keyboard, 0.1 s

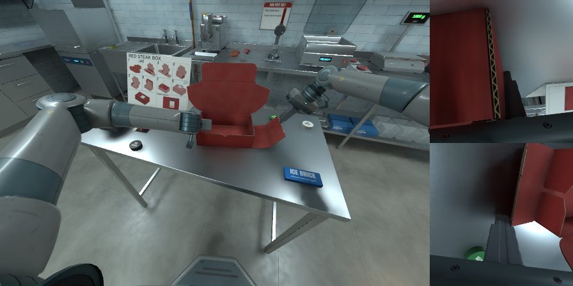R 307 433 573, -46 88 10, -88 -47 7, 0. L -71 466 593, 6 65 76, -100 0 8, 9. Base. Head 4 45. Camera 487, 0 71 71, 100 0 0

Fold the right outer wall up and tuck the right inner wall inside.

R> a4 r1 s1 i3 e2 l1 L> x1
